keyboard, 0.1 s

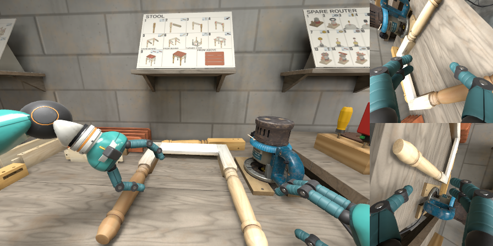R 223 253 214, -34 48 81, -29 -87 39, 72, tips 0 -45 145, 12 44 147, -12 44 147. L -95 222 311, 69 67 28, -46 70 -55, 72, tips 0 45 145, 12 -44 146, -12 -44 146. Base. Head 1 16. Camera 1044, 0 28 96, 100 0 0

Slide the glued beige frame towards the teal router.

R> a10 r9 w16 i3 q4 l5 L> a3 w9 i3 e2 j4
